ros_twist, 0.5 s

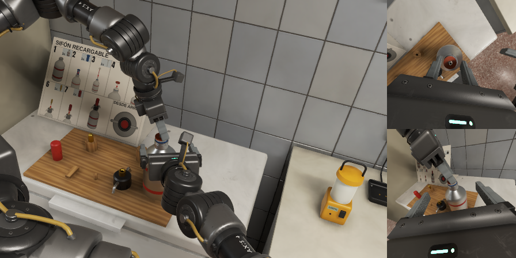R 505 -105 257, 56 78 -26, 81 -58 0, 110. L 563 -24 241, 27 -16 -95, -50 -87 0, 44. Base. Camera -7 -607 842, 62 52 -58, 69 -72 10

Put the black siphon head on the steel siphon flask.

right_twist: {linear: {x: 0.000, y: 0.000, z: 0.000}, angular: {x: 0.00, y: 0.00, z: 0.00}}
right_gripper: {position: 0.110}
left_twist: {linear: {x: -0.090, y: 0.122, z: 0.016}, angular: {x: 0.06, y: 0.18, z: 0.56}}
left_gripper: {position: 0.075}
cmd_vel: {linear: {x: 0.000, y: 0.000}, angular: {z: 0.000}}
